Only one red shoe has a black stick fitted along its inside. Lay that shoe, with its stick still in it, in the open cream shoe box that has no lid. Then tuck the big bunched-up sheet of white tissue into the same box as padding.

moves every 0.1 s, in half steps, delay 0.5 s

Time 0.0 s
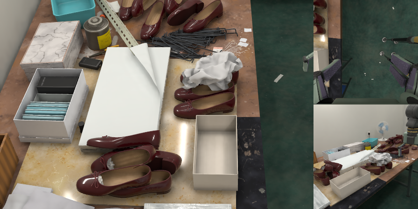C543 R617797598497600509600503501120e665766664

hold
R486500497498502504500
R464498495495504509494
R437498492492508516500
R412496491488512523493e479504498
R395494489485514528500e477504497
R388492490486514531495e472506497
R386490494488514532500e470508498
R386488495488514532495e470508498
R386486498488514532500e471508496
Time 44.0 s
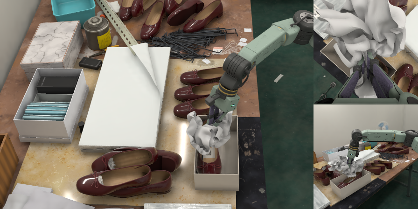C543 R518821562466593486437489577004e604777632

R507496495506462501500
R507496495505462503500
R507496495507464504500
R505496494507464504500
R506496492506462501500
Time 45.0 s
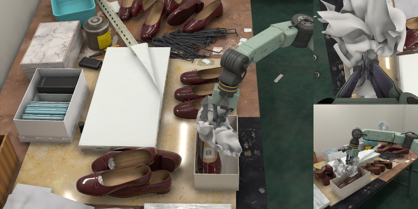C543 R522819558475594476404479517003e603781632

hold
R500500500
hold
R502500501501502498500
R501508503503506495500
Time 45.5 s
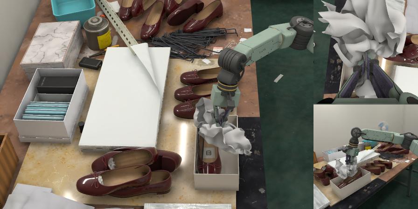C543 R523818557480594474403477493003e601782631

R501516507506510492500
R502524510508514488500
R503528513509516487500
R504530513509518487500
R503528513511516488500
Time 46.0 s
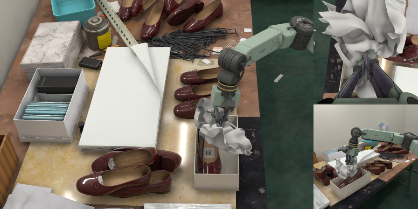C543 R523818557480595475403478493003e601782631

R503530513511516488500
R503532513509518487500
R506538510508516488500
R507546508507512490500
R508552506505508494500
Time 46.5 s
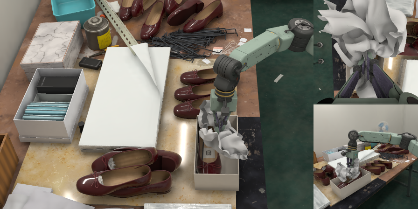C543 R524825560488598484401489506003e599781628

R507552504503504495500
R508548502502504496500
R508548502
R510546503501502498500
R511542501
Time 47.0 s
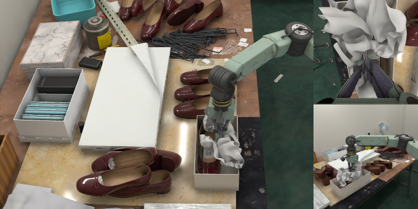C543 R525835563497600493402498518003e597783624

R511542501
R509540500
R504526500
hold
R502510501
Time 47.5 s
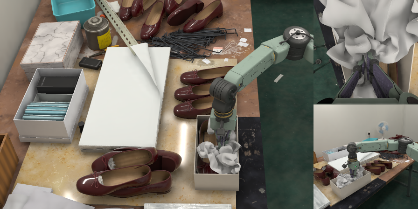C543 R527848563499600495402500521003e596788625

hold
hold
hold
hold
R500500500
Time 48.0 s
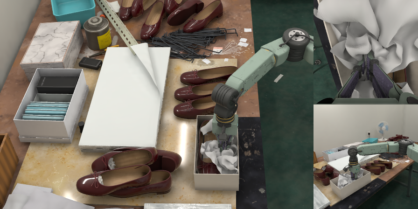C543 R529853563499600495402500521003e596791627

hold
hold
R500502500
R500500500
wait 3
R500502500500500500529
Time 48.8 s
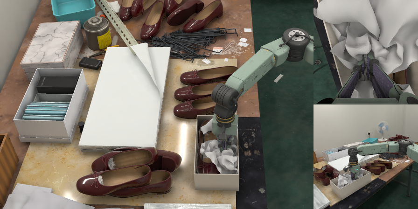C543 R529853563499600495402500521003e597791627

hold
hold
hold
hold
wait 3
R498502499500500500507
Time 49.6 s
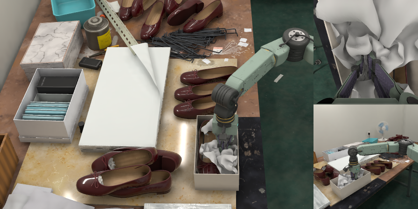C543 R529853563499600495402501521014e597791627

R496498500
R494492499500500500514
R494484499
R493478501500500500513
R493474501
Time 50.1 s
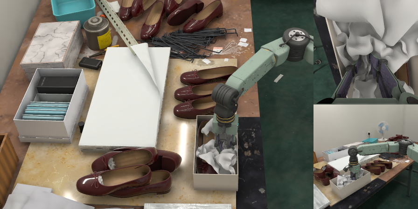C543 R529853563499600495402501521029e597791627

R493474501499500502517
R493472501
R490472502501500503520
R488470501
R489468499500500500520
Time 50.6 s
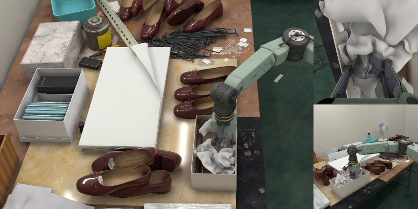C543 R528850563500600495402501521043e596790626

R491466500
R494466499499500502507
R496460500500500504500
R498446499502500505506
R501432498503500508500
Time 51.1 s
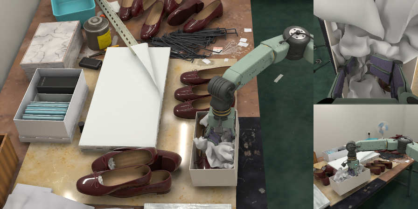C543 R525844564499600495402500521064e596787624

R503420495502500510509
R503418495502500510500
R501418494502500510507
R502432496501502507500
R502448496500502504500
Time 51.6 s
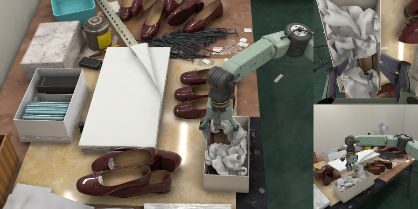C543 R524833563497600495402498521093e596782622

R501468498501500503500
hold
R500498500
hold
hold
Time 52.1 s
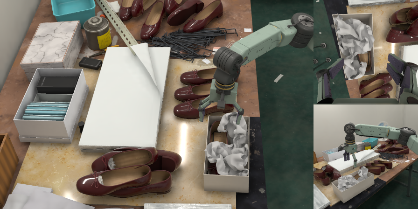C543 R524812562488599496403489521109e599771621

hold
R502502501497508501500
R505502503497516501500
R509502505497524501500
R511504505497532501500
R512506508495536502500
R512506508495536502500
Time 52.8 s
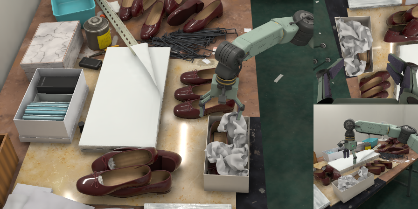C543 R525808562487599497403488521109e600769621

R512504506495536502500
R512504506495538502500e507508517
R514504507495538502500e502520519
R513506509494538499503e503516517
R512506508494536499500
